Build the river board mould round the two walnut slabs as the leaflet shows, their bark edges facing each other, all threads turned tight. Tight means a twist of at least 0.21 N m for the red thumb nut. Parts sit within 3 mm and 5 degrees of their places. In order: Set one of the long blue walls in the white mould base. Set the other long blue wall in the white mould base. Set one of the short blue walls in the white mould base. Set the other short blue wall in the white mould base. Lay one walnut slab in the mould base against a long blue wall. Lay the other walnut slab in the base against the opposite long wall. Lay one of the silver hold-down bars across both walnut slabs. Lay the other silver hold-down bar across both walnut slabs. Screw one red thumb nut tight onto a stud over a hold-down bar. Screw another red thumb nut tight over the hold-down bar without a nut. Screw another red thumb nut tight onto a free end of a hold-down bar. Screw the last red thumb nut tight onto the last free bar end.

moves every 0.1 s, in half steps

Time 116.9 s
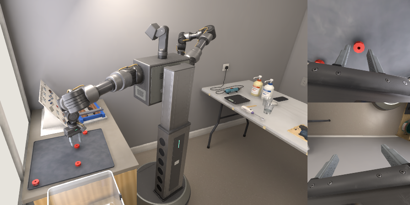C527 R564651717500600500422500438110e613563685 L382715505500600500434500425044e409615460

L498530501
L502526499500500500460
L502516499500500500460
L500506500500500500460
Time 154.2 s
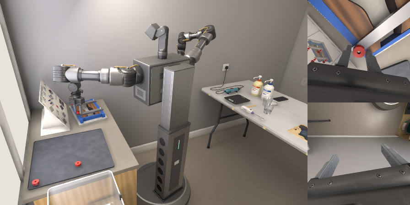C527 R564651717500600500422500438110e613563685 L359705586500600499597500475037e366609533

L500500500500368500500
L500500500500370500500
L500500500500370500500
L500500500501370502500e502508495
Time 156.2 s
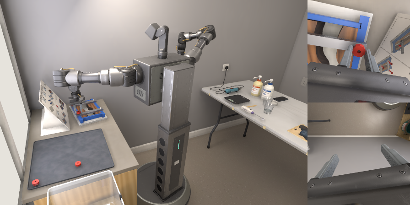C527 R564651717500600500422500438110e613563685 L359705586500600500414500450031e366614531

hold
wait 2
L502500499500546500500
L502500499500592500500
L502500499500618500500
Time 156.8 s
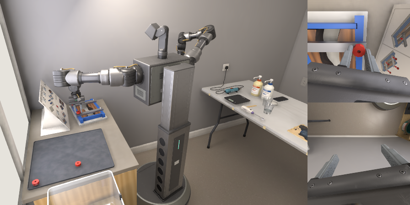C527 R564651717500600500422500438110e613563685 L359705586500600500403500475031e366614530

L501500497500622500500e498492501
L499500498500620500500
L499500498500622500500
L499500498500622500500e499488503
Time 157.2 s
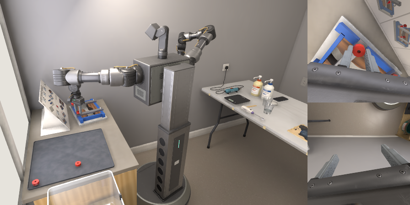C527 R564651717500600500422500438110e613563685 L359705586500600500416500555031e366613531

L499500498500620500500
L497500499500620500500
L497500499500620500500
L498500501500620500500e498486505
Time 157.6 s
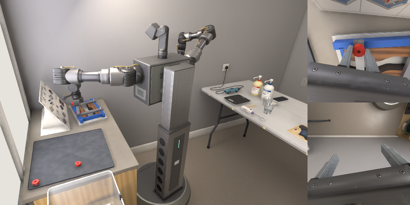C527 R564651717500600500422500438110e613563685 L360705586501600500482500598031e366611531

L498500501501620502500
L498500501501622502500
L498500501500622500500
L498500501500622500500
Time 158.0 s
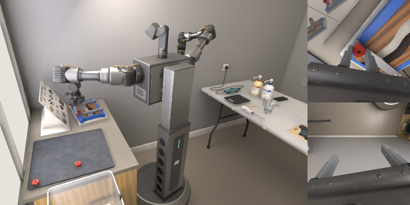C527 R564651717500600500422500438110e613562685 L359705586501600500559500580031e366609532

L499500503501620502500e500488506
L499500503501620502500
L499500503500622500500
L499500503500620500500
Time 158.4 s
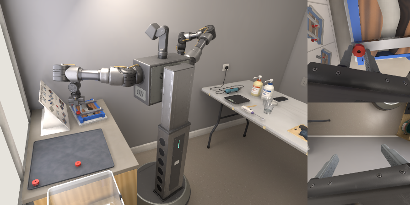C527 R563651717500600500422500438110e613563685 L359705586500600500599500512031e366607533

L500500504500620500500e500486504
L502500504500622500500
L502500504502620499500e500500500
L502500504502622499500
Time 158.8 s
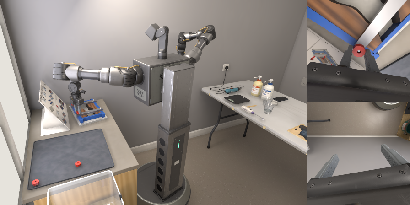C527 R563651717500600500422500438110e613563685 L359705586500600499577500436031e366606534

L502500504502612499510
L503500503500574500506
L503500503500520500500
L500500500500452500500
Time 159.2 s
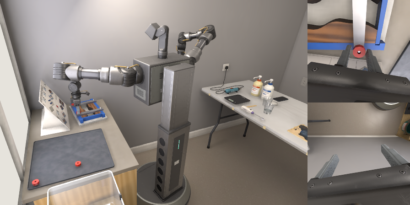C527 R564651717500600500422500438110e613563685 L359705586500600499536500407037e366606534

L499500498502402499500
L499500498502376499500
L502502499500370500500e500510496
L500500500500370500500
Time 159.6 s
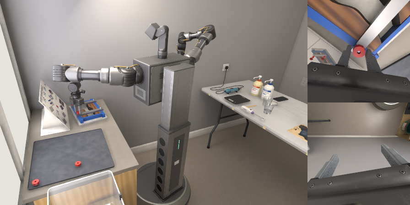C527 R564651717500600500422500438110e613563685 L359705586500600500590500456037e366608533

L501498502500370500500
L500498500500368500500e499506498
L500502500500368500500
L499502498500368500500
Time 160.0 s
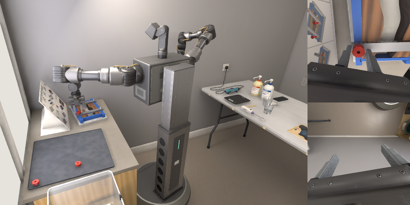C527 R564651717500600500422500438110e613562685 L359705586500600500591500541037e366609532

L499502498500368500500
L500498500500370500500
L501498502500370500500e499506498
L502500499500370500500
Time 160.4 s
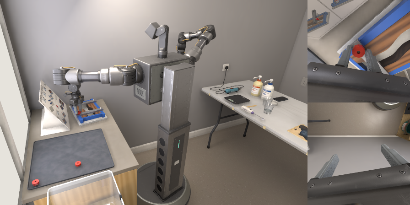C527 R564651717500600500422500438110e613562685 L359705586500600500526500597037e366612531

L500500500500370500500
L500500500500370500500
L500500500500368500500e498506501
L500500500500368500500
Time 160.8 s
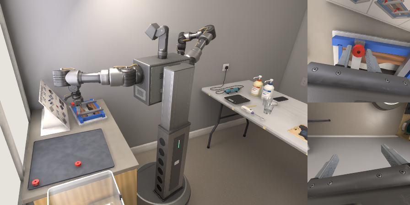C527 R564651717500600500422500438110e613563685 L359705586500600500442500581037e366614530

L500500500500368500500
L500500500500370500500e500504500
L500500500500370500488e498492505
L500500500500368500500
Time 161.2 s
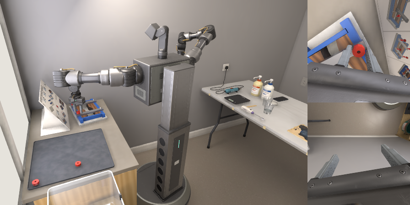C527 R564651717500600500422500438110e613563685 L359705586500600500400500505036e366614531

L500500500500386500500
L500500500500462500500
L500500500500552500500e499494503
L500500500500606500494
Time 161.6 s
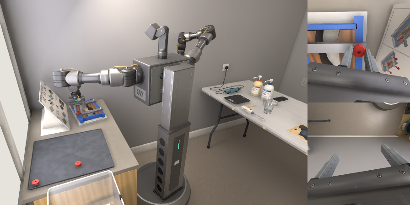C527 R564651717500600500422500438110e613563685 L359705586500600500403500475029e366614531

L500500500500620500500
L500500500500622500500e499486503
L500500500500620500500
L500500500500620500500
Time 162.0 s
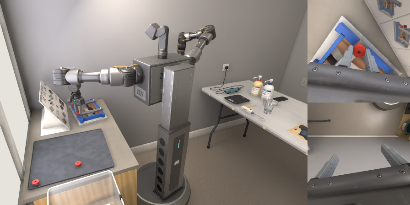C527 R564651717500600500422500438110e613563685 L359705586500600500416500554029e366612531

L500500500500620500500
L500500500500622500500
L498500501500620500500e500486506
L498500501500622500500
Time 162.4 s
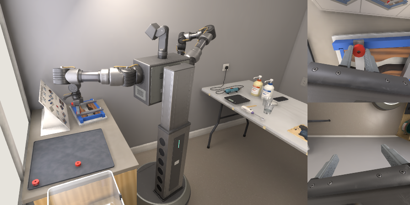C527 R564651717500600500422500438110e613563685 L359705586500600501481499598029e366611531

L498500501498622501500
L498500501498620501500
L498500501498620501500
L498500501500620500500e500486506
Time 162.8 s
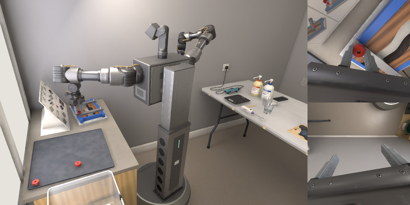C527 R564651717500600500422500438110e613563685 L359705586500600500559500581029e366609532

L499500503500622500500
L499500503500622500500
L499500503500620500500
L499500503500620500500
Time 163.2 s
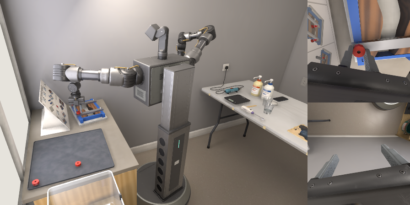C527 R563651717500600500422500438110e613563684 L359705586501600500599499512029e366607533

L501500502501620502500
L501500502501622502500
L501500502500622500500
L501500502500620500500
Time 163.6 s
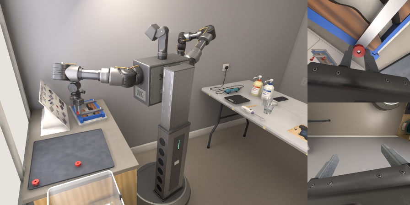C527 R563651717500600500422500438110e613563684 L359705586500600500577500436029e366606534

L501500502500614500500
L501500502500576500500
L501500502500534500500
hold
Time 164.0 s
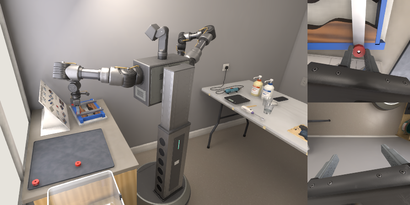C527 R564651717500600500422500438110e613563684 L359705586500600499533499406029e366605534

hold
L501500502500496500510
L503500501500486500508
L503500501502446499500
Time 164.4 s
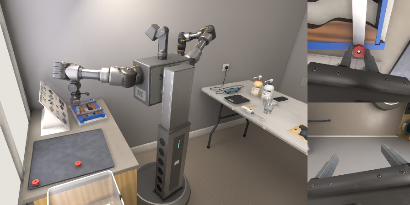C527 R563651717500600500422500438110e613563684 L359705586500600499539499408029e366605535

L503500501500402500500
L501500502501374502500
L501500502501368502500e500510494
L500500500500368500500
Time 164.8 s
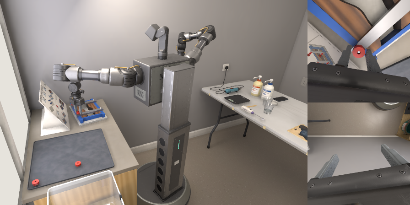C527 R564651717500600500422500438110e613563684 L359705586500600500594500465037e366607533

L500500500500368500500
L499500498500368500500
L501500497500370500500e499506492
L500500500500370500500
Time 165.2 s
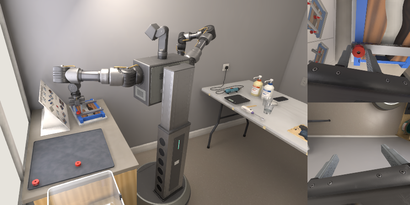C527 R564651717500600500422500438110e613563684 L359705586501600500586500551037e366610532

L500500500500370500500
L500502500500370500500
L500500500501368502500
L500500500500368500500e500506496
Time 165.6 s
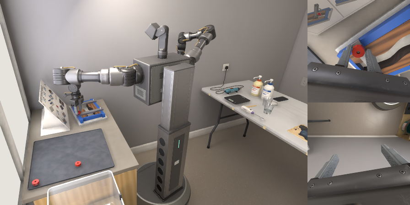C527 R564651717500600500422500438110e613563685 L359705586500600500515500599037e366612531

L500498500500370500500
L500498500500370500500
L500498500500368500500
L500502500500368500500e501506497
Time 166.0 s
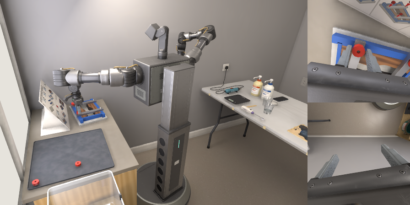C527 R564651717500600500422500438110e613563684 L359705586500600501433500574037e366614530

L500500500500368500500
L500500500500368500500
L500500500500368500488
L500500500500370500500e499498503
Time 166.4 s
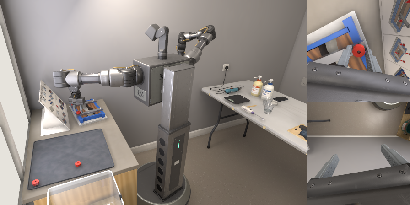C527 R564651717500600500422500438110e613563684 L359705586499600500400499495037e366615530

L500500500500384500500e500486504
L500498500500464500500
L500500500500552500500
L500500500500606500491
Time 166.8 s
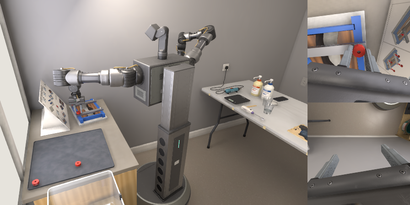C527 R564651717500600500422500438110e613563684 L359705586499600500401499485031e366614531

L500500500499618498500
L500500500499620498500e497488503
L500500500500620500500
L500500500500620500500
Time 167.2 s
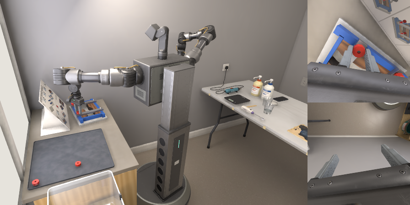C527 R564651717500600500422500438110e613563684 L359705586500600500421500562031e366612531

L500500500500620500500
L500500500500622500500e500484506
L498500501500620500500
L498500501500620500500
